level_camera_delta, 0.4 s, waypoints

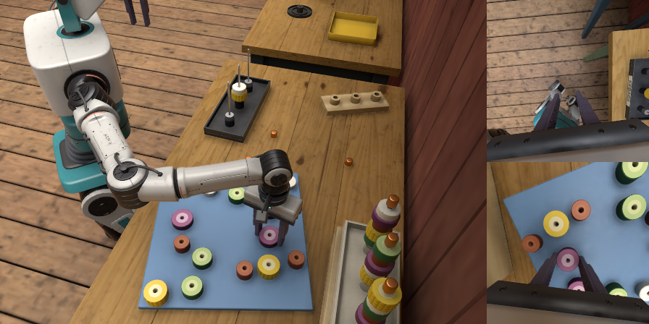R 66 838 523, 0 100 0, -87 0 48, 53. L -362 630 1262, 1 100 1, 97 -1 -23, 40. Base. Camera 870, 0 73 68, 100 0 0

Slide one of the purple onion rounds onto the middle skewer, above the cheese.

R497446527500498500497 L500500500 B500500500
